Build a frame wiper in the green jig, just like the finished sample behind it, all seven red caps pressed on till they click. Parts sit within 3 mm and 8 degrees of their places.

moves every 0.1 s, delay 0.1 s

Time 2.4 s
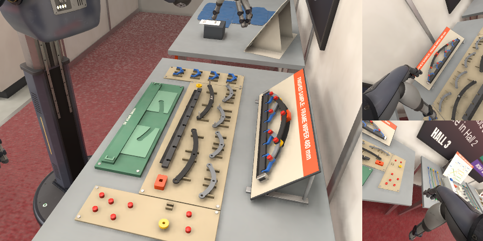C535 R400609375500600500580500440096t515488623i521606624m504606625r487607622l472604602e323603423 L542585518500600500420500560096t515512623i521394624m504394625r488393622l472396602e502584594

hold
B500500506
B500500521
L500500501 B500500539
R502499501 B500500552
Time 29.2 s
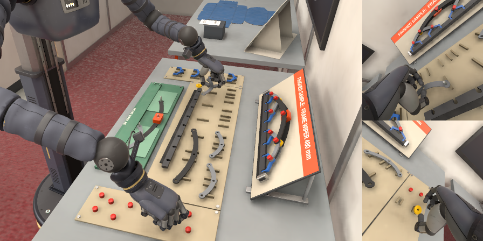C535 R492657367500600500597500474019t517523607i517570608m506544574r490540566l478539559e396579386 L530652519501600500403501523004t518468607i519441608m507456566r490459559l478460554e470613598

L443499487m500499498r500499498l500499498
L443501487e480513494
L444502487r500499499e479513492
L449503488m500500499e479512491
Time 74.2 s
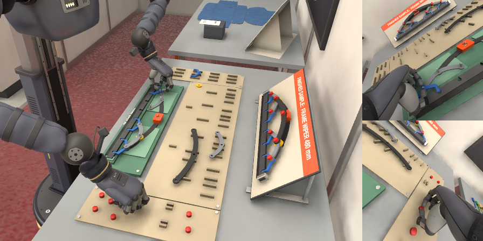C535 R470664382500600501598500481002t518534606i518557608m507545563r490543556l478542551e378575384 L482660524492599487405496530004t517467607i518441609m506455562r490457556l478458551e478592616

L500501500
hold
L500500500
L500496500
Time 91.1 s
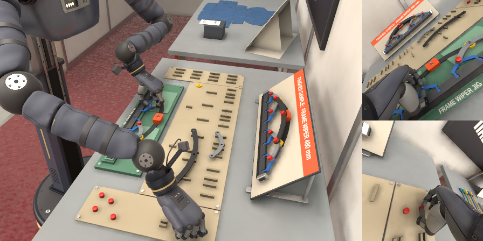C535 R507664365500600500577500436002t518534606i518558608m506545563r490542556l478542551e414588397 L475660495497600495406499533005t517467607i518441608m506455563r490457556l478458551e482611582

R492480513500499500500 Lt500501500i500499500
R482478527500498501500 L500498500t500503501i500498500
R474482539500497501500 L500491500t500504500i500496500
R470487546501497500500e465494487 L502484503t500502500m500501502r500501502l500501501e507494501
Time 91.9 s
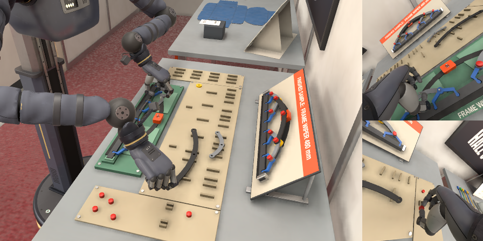C535 R488653393500600500581500442002t518534606i518558608m506545563r490542556l478542551e392585388 L484653504498600496403499525018t517476607i517430607m506457569r490460560l478461555e485606588

R468499551500496501500 L544500545502487500500r500500504l500500503
R467501550501496500500 L544502545502487500500
R468502549501496500500 L544504545502487499500r500500502l500500502
R469502548501496501500 L543506545502487499500m500500501e497475528
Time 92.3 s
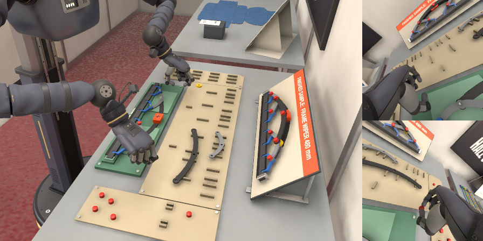C535 R473652415500600500585500447002t518534606i518558608m506545563r490542556l478542551e384586388 L503653524499600498400500505019t517477606i517429607m506457574r490460565l478461558e485594605

R472504544500496501500 L540508541501487500500r500500501e498478521
R476506537500497501500 L536509536501489500500
R483507527 L526510526501492499500
R489507517501499500500 L515510516501495499500
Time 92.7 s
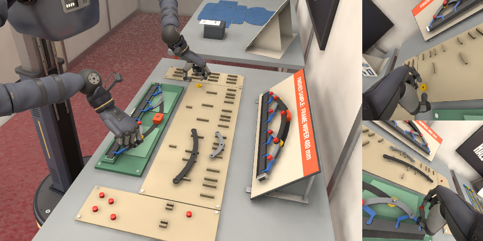C535 R462654432499600500587500451002t518534606i518558608m506545563r490542556l478542551e381591391 L519657542500600500401500488019t517477606i517429607m506457574r490460566l478461559e483585615

R495504508 L507506507
hold
hold
hold
hold
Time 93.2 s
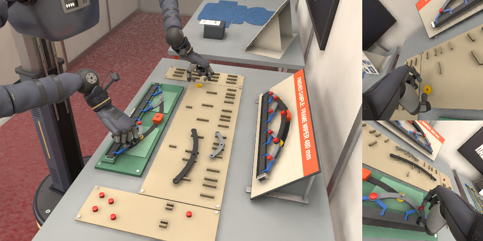C535 R460655436500600501587501452002t518534606i518558608m506545563r490542556l478542551e380593392 L522659545501600500401501485019t517477606i517429607m506457574r490460566l478461559e483585616

R500502500500500501500 L499505499
R500504500500500502500 L499511499
R500505500 L500512500500500501500
R500506500 L501510501t500496500i500504500
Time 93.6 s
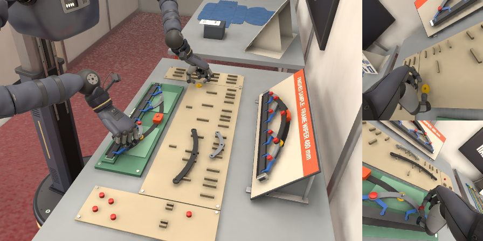C535 R460656436498600501587502452002t518534606i518558608m506545563r490542556l478542551e381593392 L522662544500600500401500485019t517477606i517429607m506457574r490460566l478461559e482586616

R499506500t500503498i501493496r500501500e502499500 L500506500t500495500
R499506500 L499503500i500505500
R500506499 L500501500i500504500
R499508500 Li500504500
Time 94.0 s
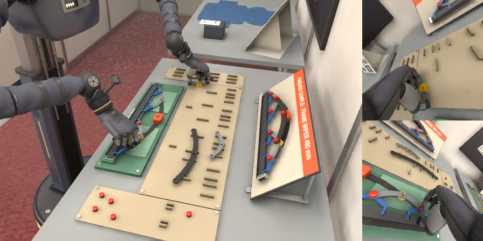C535 R460658436498600501587502452002t518534605i518558608m506545563r490543556l478542551e381593392 L522665545500600500401500485012t517472606i517434607m506457574r490460566l478461559e482587615

Lt500499500i500505500
R500506500 Lt500498500i500505500
R500501499 Lt500501500i500501500
R500496500 Lt500498499i500502499m500500499r500500499
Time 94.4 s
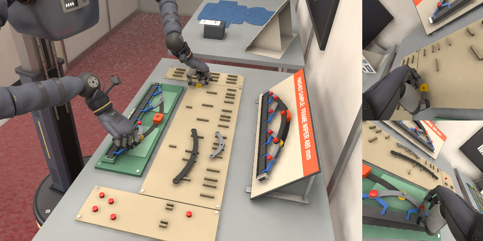C535 R460659436498600501587502451002t517534605i518558607m506545563r490543556l478542551e381593392 L522664545500600500401500485010t517472607i518437608m506457574r490460566l478461559e482587615

R500496500 Lt501495498i501503498m500500497r500500497l501500497
Lt501494497i501505498
Lm500500497r500500497
Lt500493497i501507497m500500497r500500497l501499498
